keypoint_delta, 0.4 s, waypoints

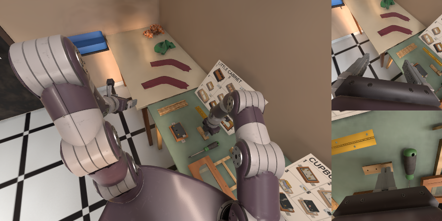R 258 814 418, 0 100 0, 42 0 -91, 3. L -202 555 473, 17 66 73, 96 5 -27, 94. Base. Camera 866, 0 81 59, 100 0 0

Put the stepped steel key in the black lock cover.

R487455502502500497498500505 L500500500 B500500500
